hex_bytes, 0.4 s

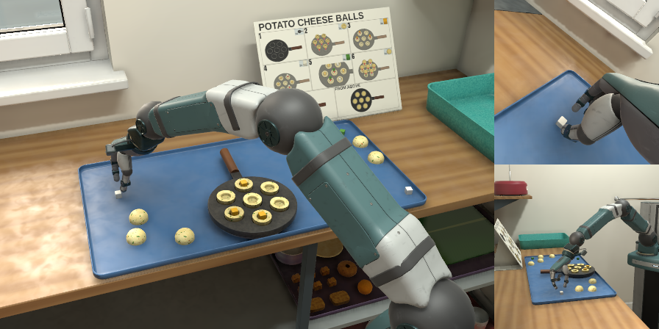R -283 730 984, -18 98 -11, -50 1 86, 16, tips 15 25 124, 15 68 125, 6 43 74. Base. Camera 775, 0 57 82, 100 -1 0

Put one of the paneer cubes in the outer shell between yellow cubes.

8097F99107F080E7E7D5C800800800800800800800800800800800800
